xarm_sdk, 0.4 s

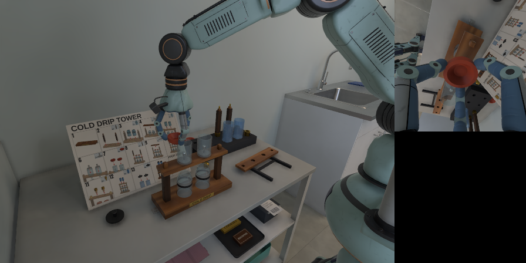R 408 419 277, 0 0 -100, 99 -12 0, 50, tips 0 -32 146, 29 17 147, -29 17 146. Base. Camera -106 705 568, 74 -52 -42, -57 -82 3
arm.set_servo_cartesian([407.9, 419.4, 276.9, 179.8, -0.3, 83.4])
arm.set_gripper_position(296)
arm.move_thumb(0.0, -31.8, 146.3)
arm.move_index(28.5, 16.7, 146.7)
arm.move_middle(-28.9, 16.7, 146.3)
base.move(0.0, 0.0, 0.0)

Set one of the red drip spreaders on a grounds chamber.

arm.set_servo_cartesian([427.3, 379.6, 272.1, 179.8, 0.1, 83.4])
arm.set_gripper_position(207)
arm.move_thumb(0.0, -23.8, 143.8)
arm.move_index(17.3, 10.3, 143.1)
arm.move_middle(-18.1, 10.3, 142.9)
base.move(0.0, -0.1, 0.0)
